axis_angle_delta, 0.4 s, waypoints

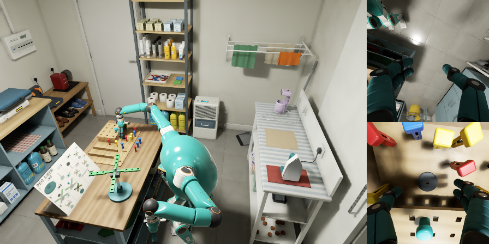R 379 -668 880, 0 2 -100, 36 93 1, 105, tips 0 -62 146, 12 60 147, -12 61 147. L 295 465 1042, 1 1 -100, 16 99 1, 59, tips 0 39 145, 12 -37 146, -12 -37 146. Base. Camera 322 1119 2201, -23 -78 -58, -96 29 -2

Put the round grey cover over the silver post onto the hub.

right position: 0.0 0.0 -0.7; rotation: -0.02 -0.01 1.00 2.6; gripper: 7.8; thumb: 0.0 1.1 0.0; index: 0.0 -1.9 -0.3; middle: 0.0 -1.8 -0.2
left position: 0.0 0.0 0.0; gripper: 6.0; thumb: 0.0 0.0 0.0; index: 0.0 0.0 0.0; middle: 0.0 0.0 0.0
base: 0.0 0.0 0.0
